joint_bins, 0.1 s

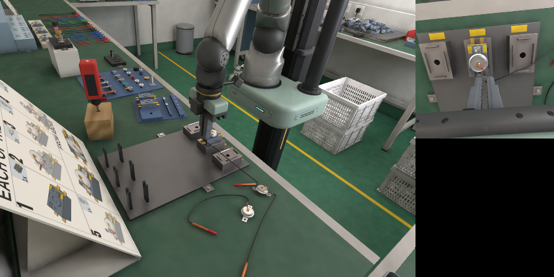R joints -35 25 -13 127 11 30 13, 406 159 78, 0 0 -100, 0 100 0, 7. Torso joints 465. Base. Camera 772 632 503, -50 -63 -60, -82 57 8

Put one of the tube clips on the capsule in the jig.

128 130 128 128 129 126 129 15 128 128 128 128
